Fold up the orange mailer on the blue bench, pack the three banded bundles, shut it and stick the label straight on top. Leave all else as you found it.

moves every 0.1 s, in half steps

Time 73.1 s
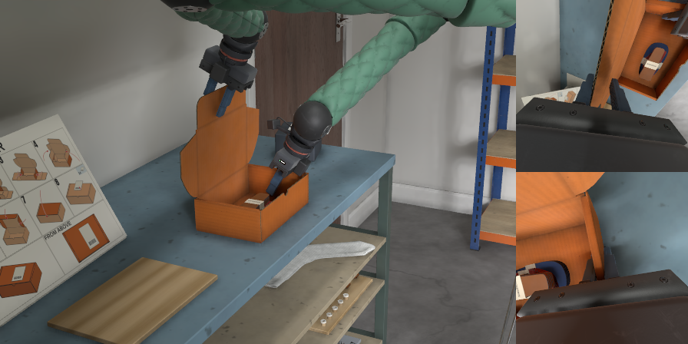C520 R503673693456587523546500589009e618566746 L471613664463591519581542458020e477524534

hold
hold
hold
hold
hold
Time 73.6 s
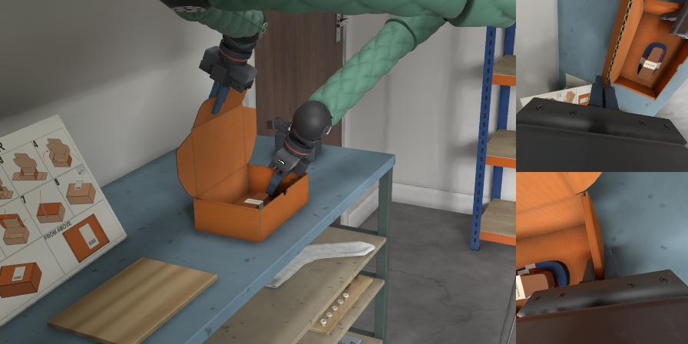C520 R502673693456587523546500589009e618566746 L471614665464591519581541458002e477524535

L500494500505500506500
L498498501512500522500
L493500504519500539500
L490504505523498547500
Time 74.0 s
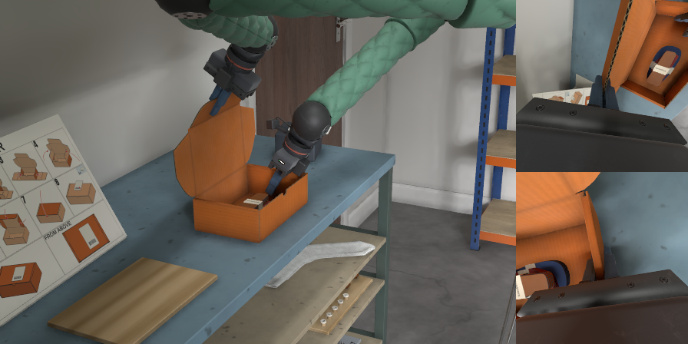C520 R502673693456587523546500589009e618566745 L470614665452584525575554461002e477526533

L487506509523498547500e497532518
L484510510521498546500
L479514513522498544500
L478520512521498546500
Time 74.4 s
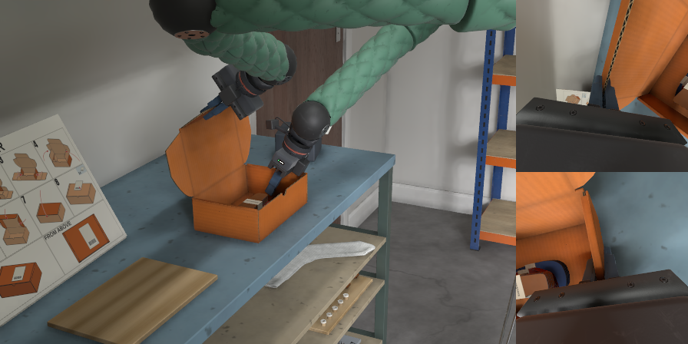C520 R502673693457587522546500589009e618566745 L466617667426555539549583475002e477533534

L475524513521498546500
L478528512521498546500e500562542
L478530512522498544500e501558551
L483530509521496542500
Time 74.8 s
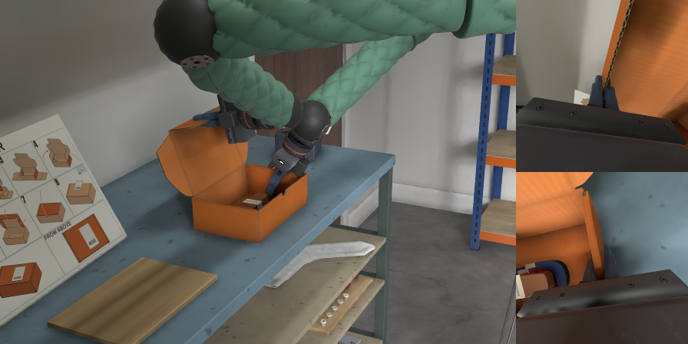C520 R502673693457587523546500589009e618566745 L461621670413517546516598492002e477545540

L488528507517496539500
L496522501510496522500
R506504502501498502521 L503512497501498502510
L516496490487498475500e497478489
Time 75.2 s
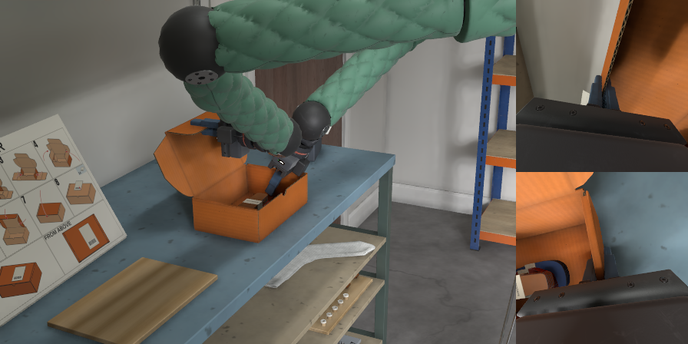C520 R502673693457587523546500589009e618566745 L459623671412500547500600500003e477552545

L528482483475498453517e495448469
L532470483469498443500e495434467
R506500500501500502507 L531470487471500445504e497438474
R506484502 L533468487479500458500
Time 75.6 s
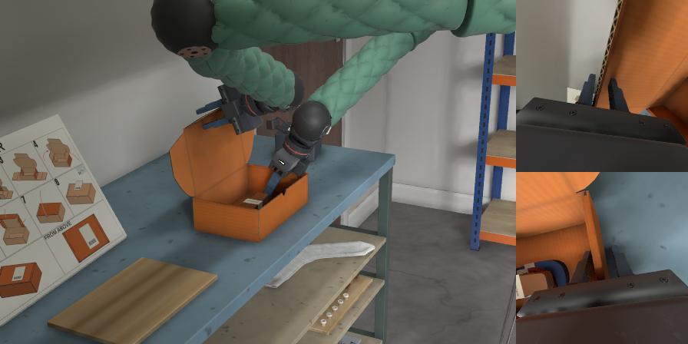C520 R503673693457587523546500589037e618566745 L465618667420543542538590481024e476540537

R504458501501500502517e499482504 L539464483485500473510
R501416502e499454510 L551454463486500471500
R502388501498496499500e505432518 L557446444484502462506
R512382510494482494500e522420530 L540464416483504445500
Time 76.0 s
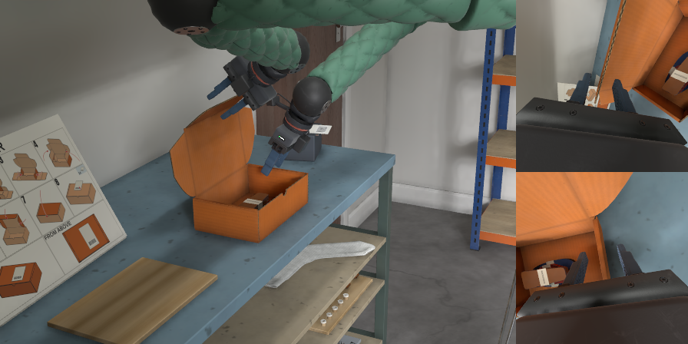C520 R502659693456587522545500589054e619556749 L474610661430561537555579473040e477530527

R522398523491466489500e534420533 L516492398484504435505
R527424535486454483500e540426533 L499506406488504436500e526492387
R528448540484448483497e532426524 L492512422492504445500e525518411
R530460545482446482500e530444519 L487514431492504450500e524540422
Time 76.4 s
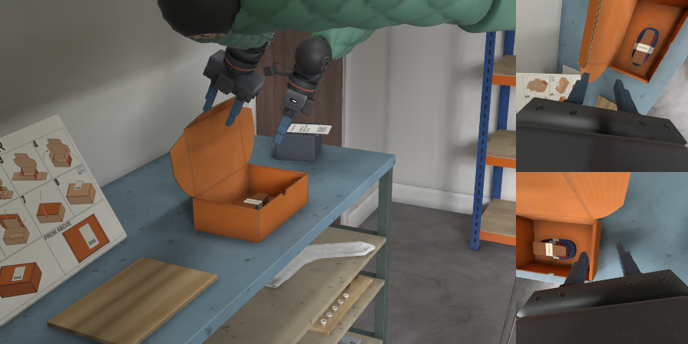C520 R507642699461592503517504598051e629539756 L475610642464587533581546465045e483528503

R526462544482444484500 L483514440494504452504e521550437
R518462543481444486500 L476516449498506451500e518546455
R509460540481442492500e524548511 L471518458502506452500e514534473
R501462538480442498500e523580507 L466518467506504454500
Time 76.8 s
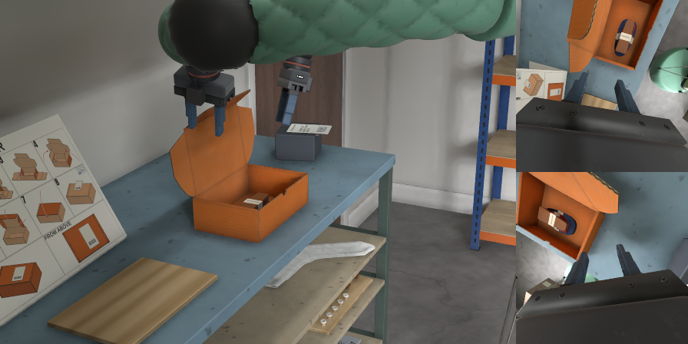C520 R510633709476594475474518595051e637537760 L469615630501595532591512461049e488536490

R481468540477438508500e509598497 L455524482511504455500
R463472541474436517500e484594483 L442528497516504455500
R445474538472436525500e455586468 L433532509520502456500
R431476535469436532500e433588452 L424534517524502455500
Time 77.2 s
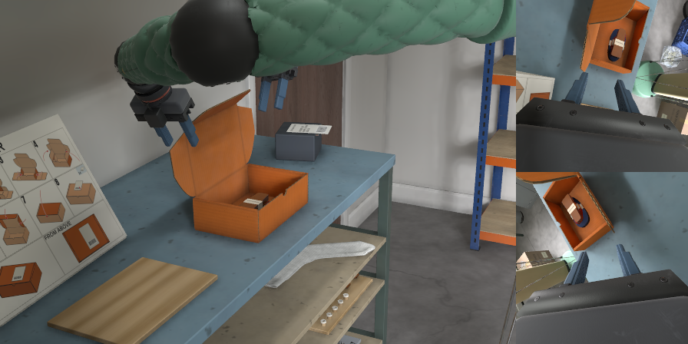C520 R503628716481585451437528573051e637554759 L458620629528587541591490459049e488541492

R432480530471444533500e417578443 L432530519524502461500
R452486521478460525500e428554447 L452518515519502472500
R476488511487476515500 L476508509511500485500
R497490503496490507500 L497498503
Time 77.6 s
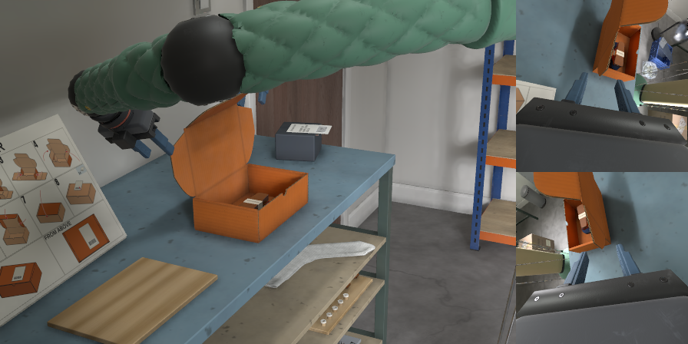C520 R491626721486572432414525544051e627564751 L445626633547572551586476455049e485548499

hold
L506492500500500500500
hold
L500500500
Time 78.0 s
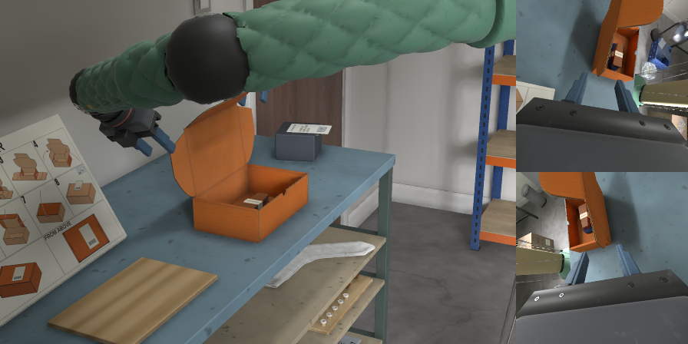C520 R492625721486572432414524544051e626564751 L446625632547572551586476455049e485548500

hold
R500498500
R502498501 L502496499
R502496501 L502496499
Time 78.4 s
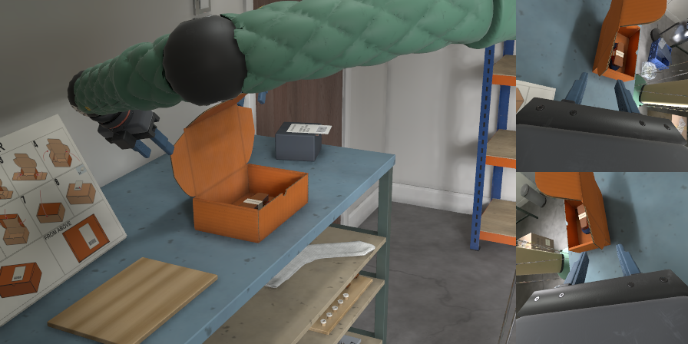C520 R491626721486572432414524544051e626564751 L445626632547572551586476455049e485548500

hold
hold
hold
R507508483504502507496 L514508508504500507497
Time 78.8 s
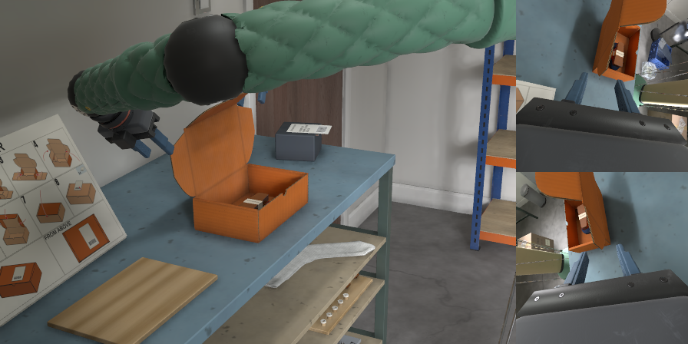C520 R491626721485572433414524545051e625564750 L445626632546572552586476455049e485548500

R508522467507502512490 L528522517506502514500
R506538452506502514500 L539538529506502514500
R498550445505502512494e485536481 L541548537505500510488
R490560443504500507500e469538470 L541560544505500506500
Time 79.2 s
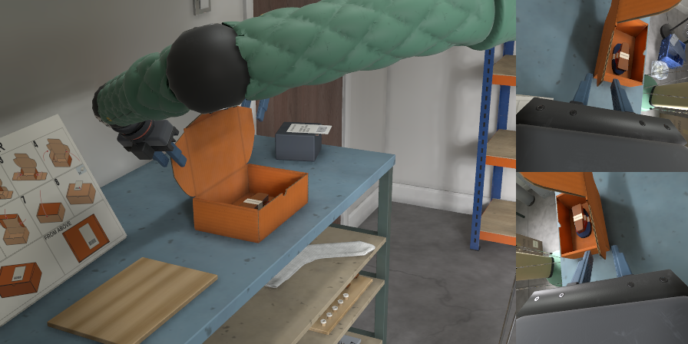C520 R491635711478574436413514547035e629569751 L453635639541574554588486454034e485552500

R484556449501500502465e459536464 L531554541501500502465
R490536465 L521534527
R498510487 L510510509
hold
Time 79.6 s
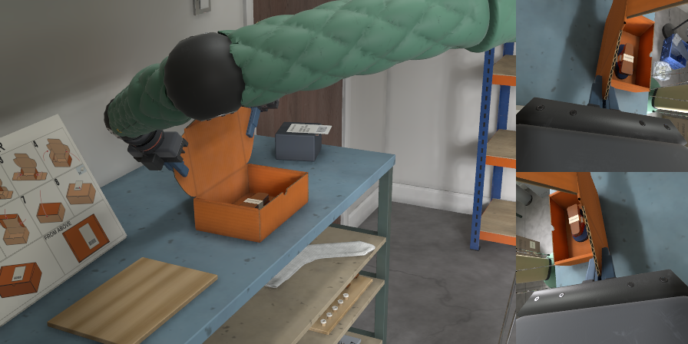C520 R489641705478574436413514546002e626573748 L456641643540574554587486454002e484555505

hold
L506498502
R502496499500504500500 L506498502500496500500
R507496496502524499500 L510498501498476501500e501492496
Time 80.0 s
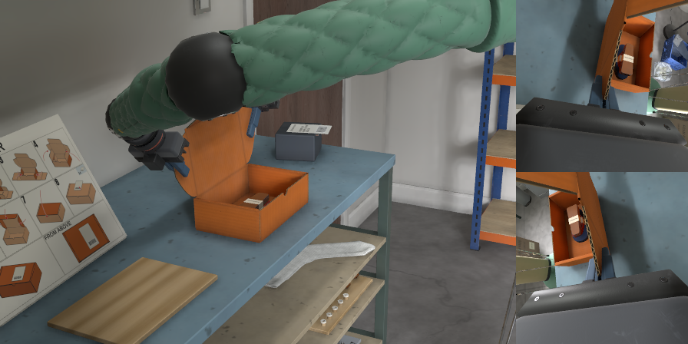C520 R489641705476574437414514549002e626573748 L456641643539574555589487456002e484555504

R513496491507548498500 L515496498494452505500e504480478
R516496488507558496500 L520496498493442504500e502468480
R514496488507554496500 L520498498493444504500e498468491
R510496488507550496500 L515498500493448504500e495468503
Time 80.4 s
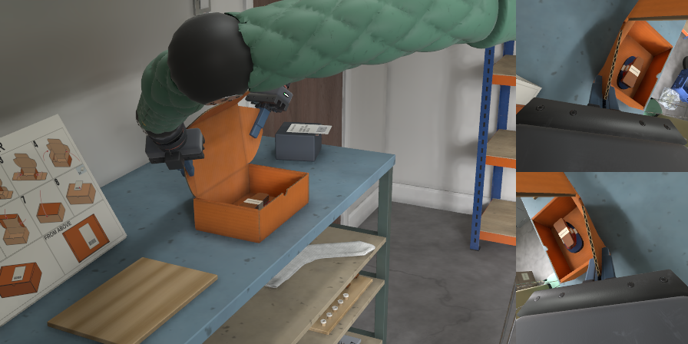C520 R491641704458577452436512575002e635566755 L459641643516577562599488489002e486548497

R505496489506548495500 L514498502493452502500
R505496489506544495500 L514498502493458502500e493486515
R505496489506542495500e478464496 L516498503493458502500e497510511
R506498487506542495500e486502492 L516500503493458502500e500534508
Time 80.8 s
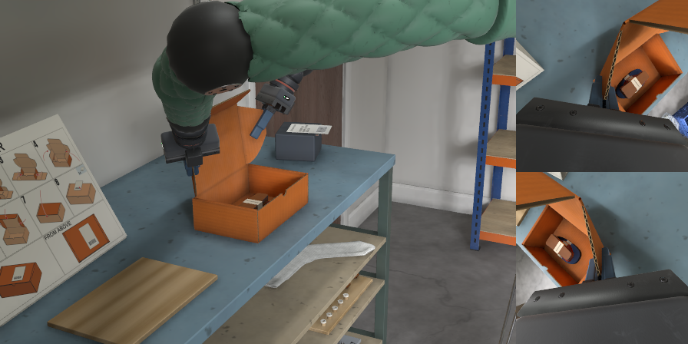C520 R492641702446579473467510594002e635554758 L461640643492580560596490526002e486544496

R506498487506544495500e495544490 L517500505493456502500e503552511
R507498485506546495500e496572484 L517500505493454502500e501558517
R507498485507552496500e491588474 L519500508494448505500e496554528
R505498485509558498500 L518500510494440505500e490548545
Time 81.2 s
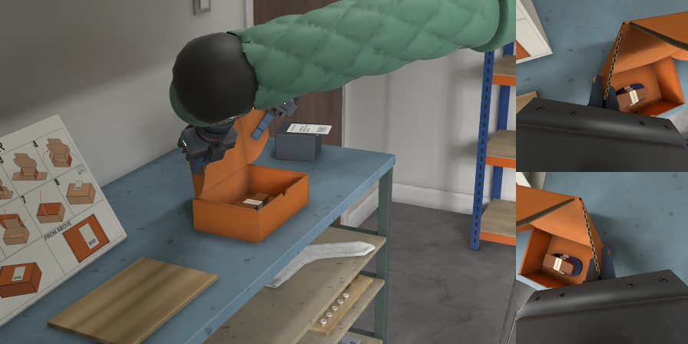C520 R493640699442581498504505600002e636565756 L464640644469581549581495559002e487554496

R503500484510562503500 L517502512498438508500e486544559
R501500482510562507500 L518502510500438513500e487548565
R504502480511556512500 L519504506504444516500e489548564
R507502483510546516500 L520504504509452517500e493546558
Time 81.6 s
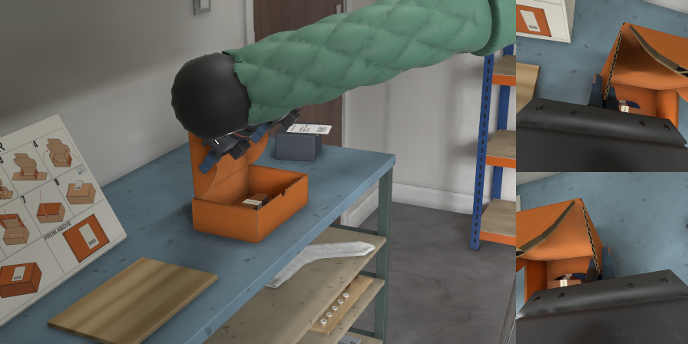C520 R493641695443576530546500589002e629576749 L467641645443576531548500588002e485562506

R511506485512536522500 L520508502514464523500
R517510486513524531500 L524510497518476531500
R523514486518512537500 L526514491521486536500
R524516489521504540500e523556486 L524516489521496540500
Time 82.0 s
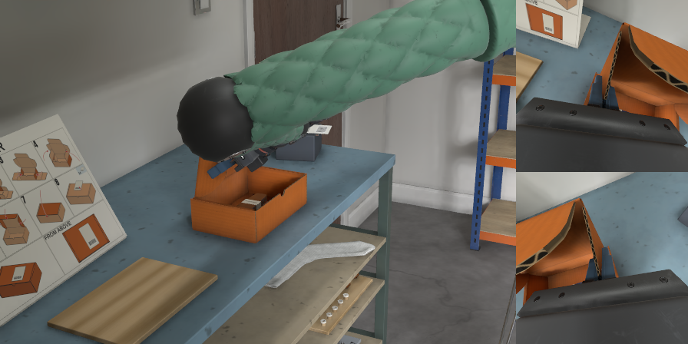C520 R496643692433557546558503581002e630586745 L471643645424557530534497594002e486572511

R524518491521502540500e521552486 L522518490521500540500
R519518491520500537500e520550483 L519518491520500537500
R516516495517498532500e515542484 L517516493515500532500
R514516496515496527500e512534487 L514512494512502529500
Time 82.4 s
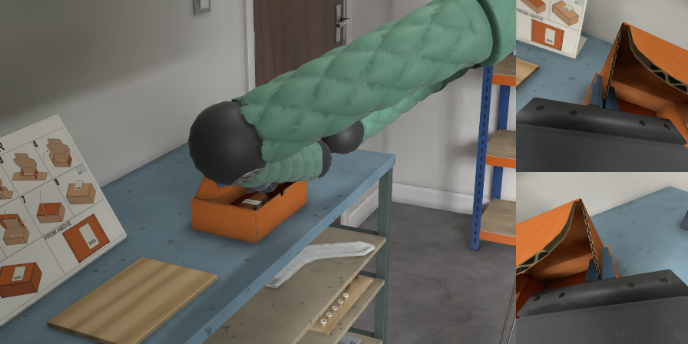C520 R499647691421532552557506582002e635596742 L474647643412532537536493593002e489581511

R513514498514496523500e508526488 L512512493509504526500
R511512497513496521500e505522489 L510508495508504523500
R509508497509498513500 L507504498504502514500
L504500499
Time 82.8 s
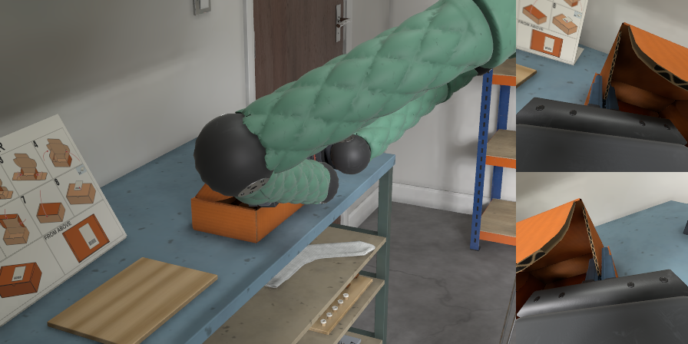C520 R501649690417517552554506584002e637600741 L476649642410517540539493592002e491585512

hold
hold
L502496501500500500518
hold
hold
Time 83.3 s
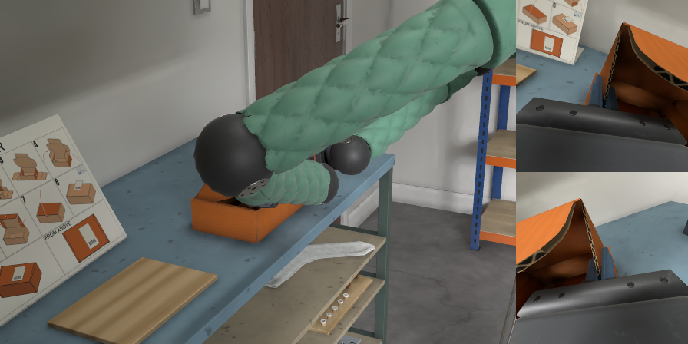C520 R501649690417517553554506584002e637600741 L476649642410517540539493592010e491585512

hold
L509494497
L531488482498502499500e499494496
L558484467498504499506e503494484
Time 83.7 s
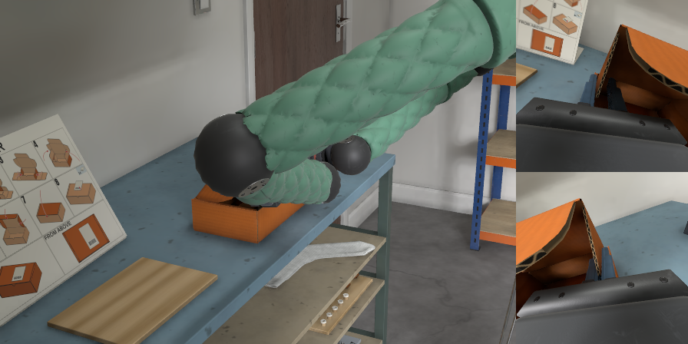C520 R501649690416517552554506584002e637600741 L477649641410517540539493592020e491585510

L577476459492506498500e505492476
L582470456481508494507e502480467
L571452453455518484500e494440450
L556440454432530475507e489404440
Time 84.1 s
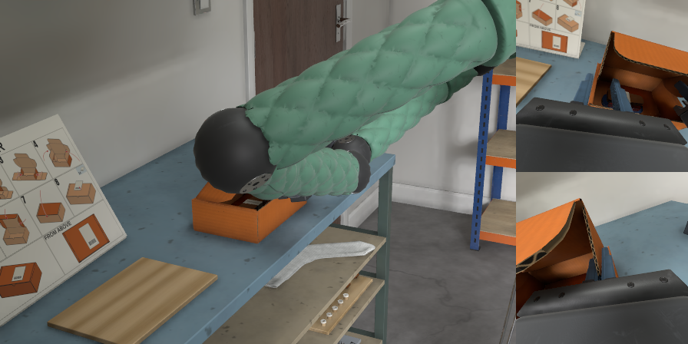C520 R501649690416517552554506584002e637600741 L493643631415529543546505588033e491579502

L543436463425538471500e487390446
L532440476428540470508e487398467
L518442497432544471500
L506446514436546470500
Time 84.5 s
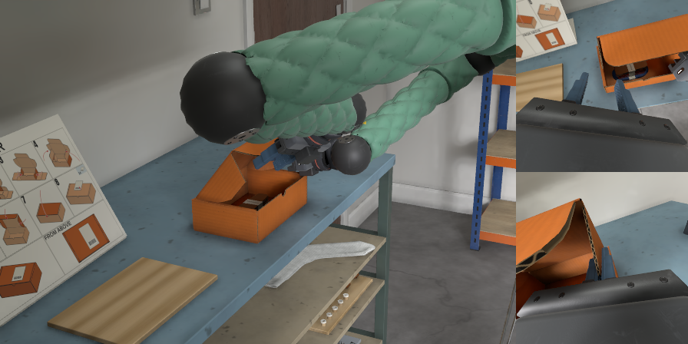C520 R501649690416517552554506584002e637600741 L499631626437567539572533561048e489558493

L496448532438550469508
L490450545443554468500
L489456555445556467507
L495466565451558462500e465454602
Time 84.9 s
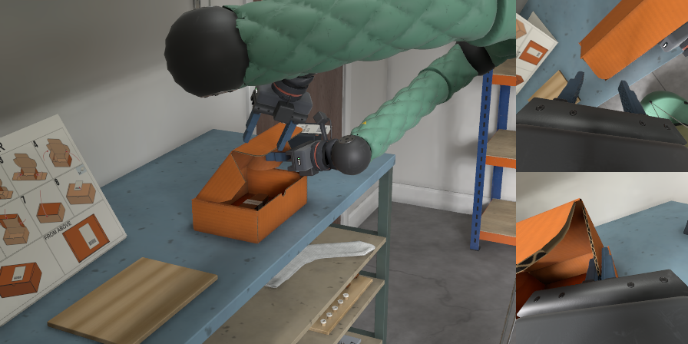C520 R501649690416517552554506584002e637600741 L498622634467591524594530514063e484545502

L500480577455556457508e463466621
L504496585461552455500e469486637
L508510592468548455506e475506645
L511520589474544455500e484522642
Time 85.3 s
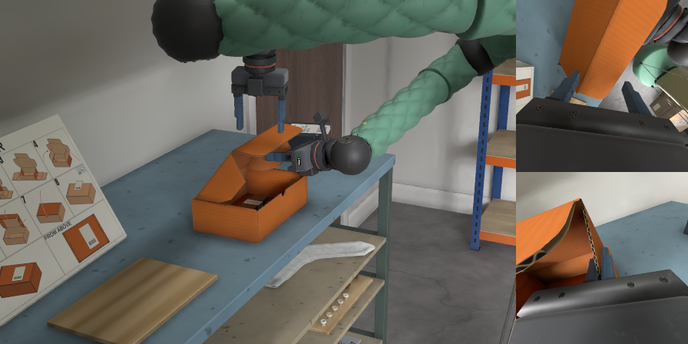C520 R501649690416517552554506584002e637600741 L497620649499600504597502476077e477540528

L511526581477538458500e492534636
L511530560482528463500e499536613
L510532535487516473500
L509536513489508480500
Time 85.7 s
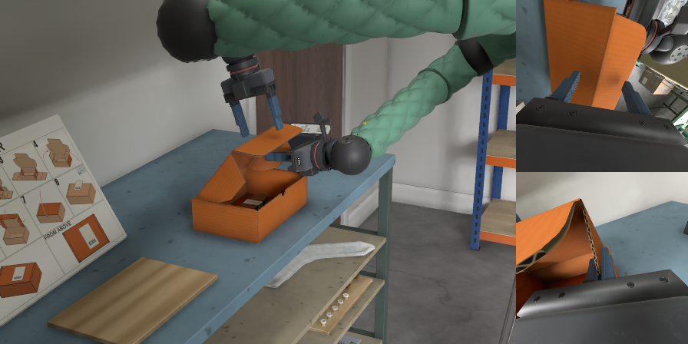C520 R501649690416517552554506584002e637600741 L499627665528595485584468456077e477546549

L506532500493502488497
L505518497497500495497
hold
L504498501500500500500
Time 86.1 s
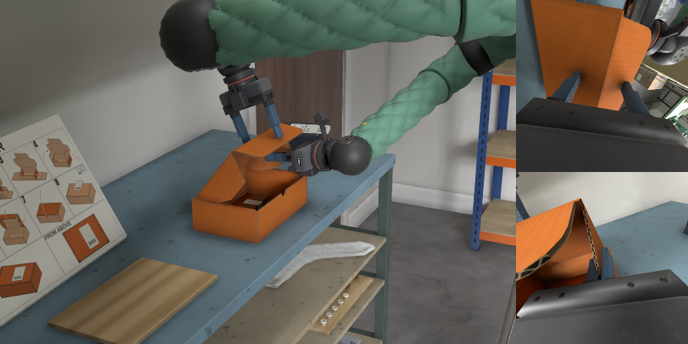C520 R501649690416517552554506584002e637600741 L499632665534592482581462456074e477549552

hold
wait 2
R503498503499500498518
hold
hold
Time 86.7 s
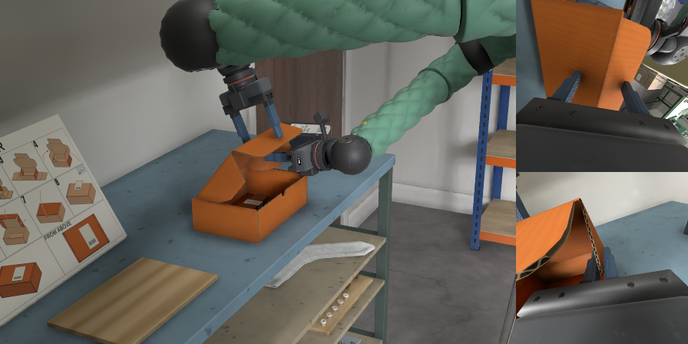C520 R501649690416517552554506584018e637600741 L499632665534592482581461456074e477550552

hold
hold
hold
R513494491
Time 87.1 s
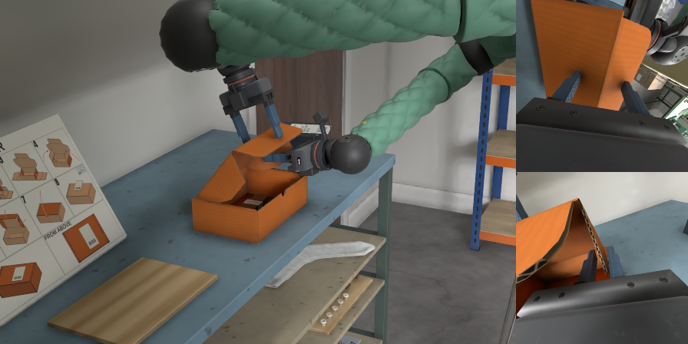C520 R501649690417518552554506584020e637600741 L499632665534592482581461456074e477550552

R537490474499502502500
R563484458501502498500e513512500
R582482456505500489500e517496512
R584480479513496471492e520468529
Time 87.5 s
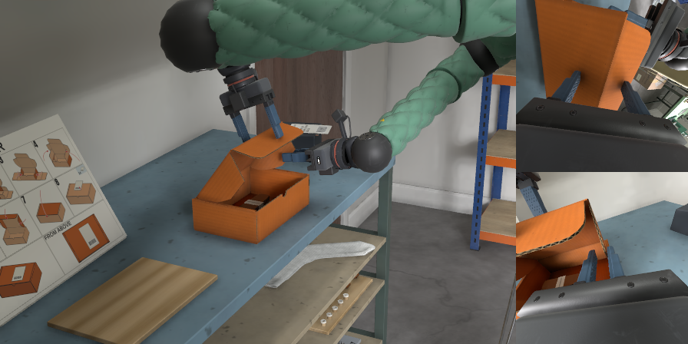C520 R514647682418521553554501584020e640601742 L499632665534592482581461456074e477550552

R577490521524490441500e516424551
R560494558531484419487e504386562
R544496574531480411500e493372556
R525498570523476417495e483376541
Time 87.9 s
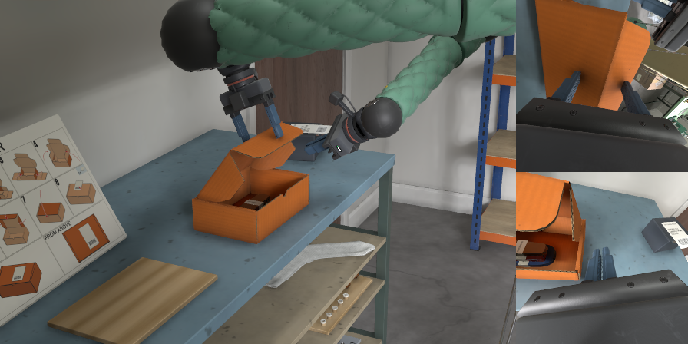C520 R525646693432553551532459585000e643581753 L499632665534592482581461456074e477550552

R497500566513472422500e474380530
R468502565501468427500e464390516
R440504561487464433500e453402503
R422504556476464441500
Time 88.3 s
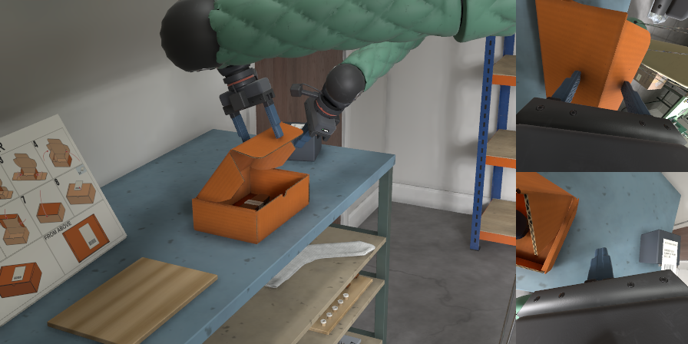C520 R519648705452578539493452587000e637559758 L499632665534592482581461456074e477550552

R415502554471464443500
R416504550471466445500
R413502540470464449500
R415504526468462453500
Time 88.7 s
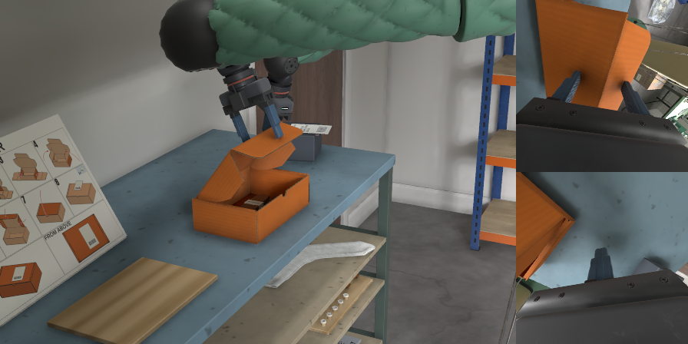C520 R498649716484598509453484587000e622549751 L499632665534592482581461456074e477550552

R422510503468458461500
R423514479466454469500
R428522447464454481500
R429526424464454489500e392574373
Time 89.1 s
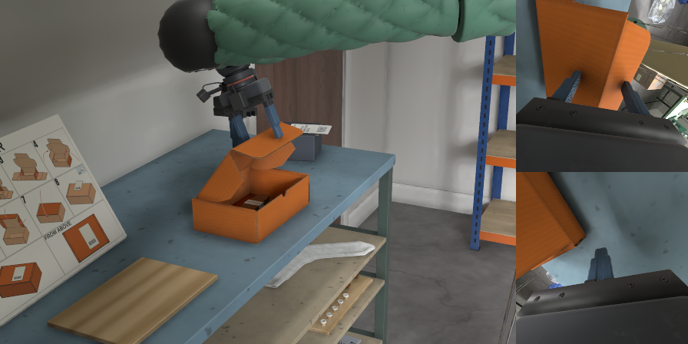C520 R481653710506598482428517567000e602559735 L499632665534592482581461456074e477549552

R436530407464454495500e394572361
R444528403467458498500e400568348
R465530404477470501500e421560369
R485528404487482502500e446544402
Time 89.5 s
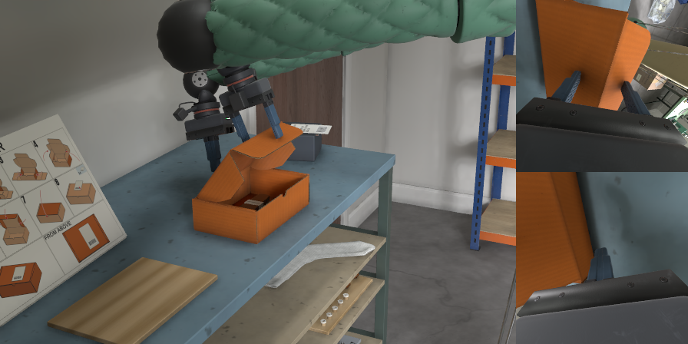C520 R470660690515592465414529541000e586571712 L499632665534592482581461456074e477549552

R500520423493492502500e466530433
R508512452
R508504473500500500500
hold
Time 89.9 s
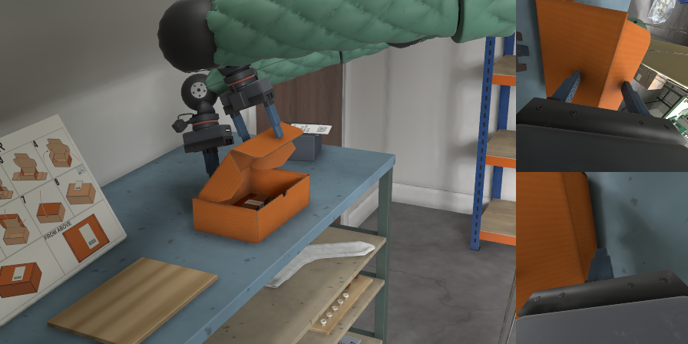C520 R470663681515592463413530539000e584574708 L499632665534592482581461456074e477549552

hold
hold
R524496491500502500500 L511506493507502512500
R543496484500504500500 L521514487515504527497
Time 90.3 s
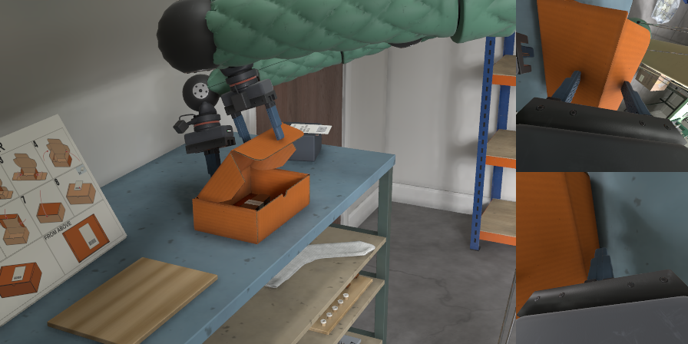C520 R473663679515592463413530540000e585574710 L500633664529595484583467454074e477549551

R538494486 L525518487520504537497e499494477
L522520490521502540497e499492483
R504496499 L515526492525500543500
L511532493526500545494
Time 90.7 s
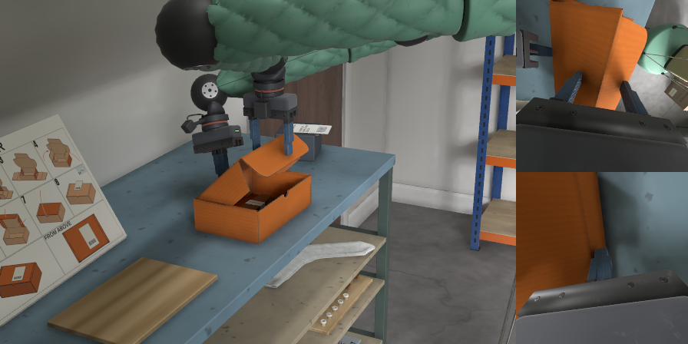C520 R476663678515592463414530540000e589574714 L504638662499600500587501450064e477547544

L506532495527500548500
L507532498529500550490
L506530502527500548488
L503526503525500543493
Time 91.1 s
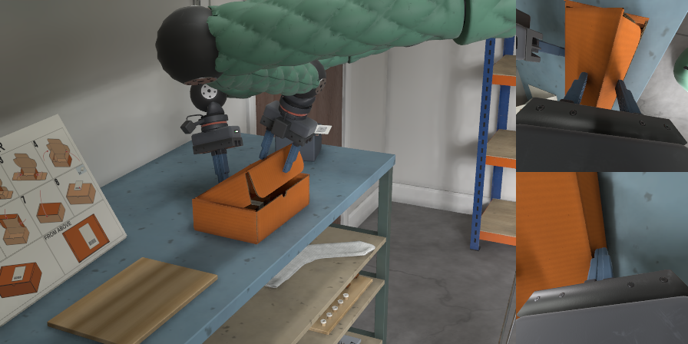C520 R475663678515592463414530540000e589575714 L504645662466592519580539454048e477551541

L501520502519500533496
L504518501515500526500e504528507
L505520497511500518500e503520509
L507524496503500509510e505528506
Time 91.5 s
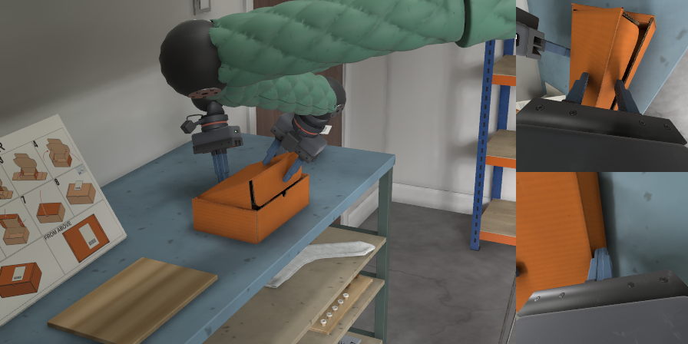C520 R475663678515592463414530540000e589575714 L505649661452583528572556459058e478557542

L513520491486500479500e508542486
L518514489470500449507e514558475
L520512489469500445500e511546485
L522516490475500457504
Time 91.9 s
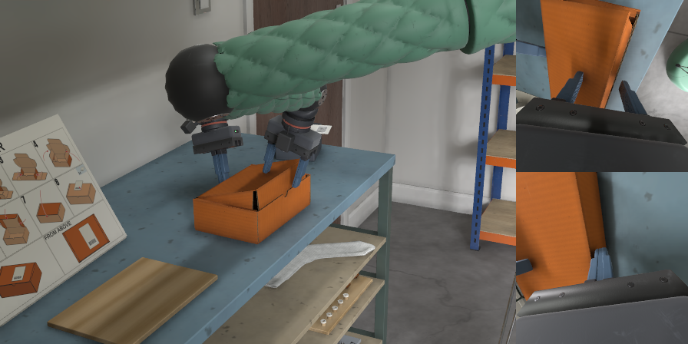C520 R476663678515592463414530540000e589575714 L508652660475596515583529452066e480565538

L517520493481500467500
L514520496485500473500
L509520497489500480500
L507520498493500488500
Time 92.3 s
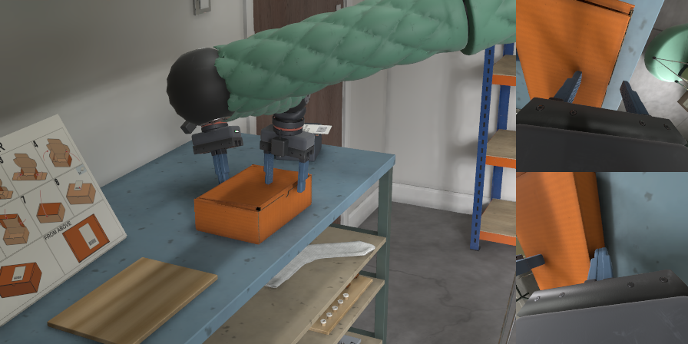C520 R476663678515592463414530540000e589575714 L510657658495600503586506450070e480567540

L504516499495500494500
L504512499
hold
hold
